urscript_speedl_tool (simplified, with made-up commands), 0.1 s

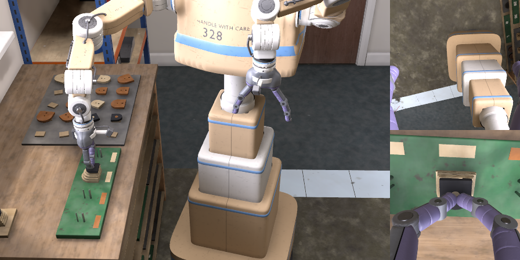R -368 1144 1322, 0 100 0, -5 0 -100, 0, tips 0 -6 146, 0 9 147. L 156 899 1231, 0 100 0, -96 0 29, 126, tips 0 75 146, 0 -74 147. Base. Camera 2022, -2 61 79, 100 3 0

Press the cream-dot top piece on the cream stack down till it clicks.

right: speedl(in_tool([0.000, 0.004, 0.016, 0.00, 0.00, 0.00]), a=5)
right: rq_move(255)
right: set_thumb([0.000, 0.076, -0.039])
right: set_index([0.000, -0.093, -0.058])
left: speedl(in_tool([0.000, 0.000, 0.000, 0.00, 0.00, 0.00]), a=5)
left: rq_move(0)
left: set_thumb([0.000, 0.000, 0.000])
left: set_index([0.000, 0.000, 0.000])
set_base([0.000, 0.000, 0.00])
